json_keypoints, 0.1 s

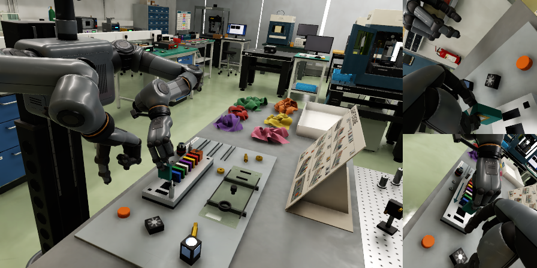R 488 -261 189, 0 0 -100, 10 99 0, 32, tips 17 13 123, 26 79 125, 6 44 74, -13 40 67. L 506 -90 131, 37 5 -93, -38 92 -10, 0, tips 17 -35 123, 24 -58 124, 6 -45 63, -14 -43 56. Base. Camera 888 -692 545, -38 83 -40, 89 44 7
{"right": {"points": [487.9, -261.6, 309.5, 485.7, -287.3, 189.4, 491.0, -235.4, 189.5], "thumb": [16.6, 12.6, 123.4], "index": [26.5, 79.1, 124.7], "middle": [5.6, 43.5, 74.5], "ring": [-13.1, 40.2, 66.7]}, "left": {"points": [460.9, -96.3, 242.6, 501.8, -81.0, 130.3, 509.5, -99.6, 132.4], "thumb": [16.7, -34.7, 122.6], "index": [24.5, -58.0, 124.3], "middle": [5.6, -45.0, 63.1], "ring": [-13.6, -43.0, 56.0]}, "base": [0.0, 0.0, 0.000]}

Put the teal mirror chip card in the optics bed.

{"right": {"points": [487.7, -261.2, 309.9, 485.6, -286.9, 189.9, 490.9, -235.1, 190.0], "thumb": [16.7, 13.0, 123.4], "index": [26.1, 79.1, 124.7], "middle": [5.6, 43.7, 74.3], "ring": [-13.3, 40.2, 66.8]}, "left": {"points": [457.8, -101.7, 228.4, 499.6, -89.3, 116.2, 505.9, -108.2, 118.3], "thumb": [21.5, -50.8, 116.7], "index": [23.6, -42.3, 117.6], "middle": [5.6, -45.0, 63.0], "ring": [-13.5, -43.1, 55.9]}}
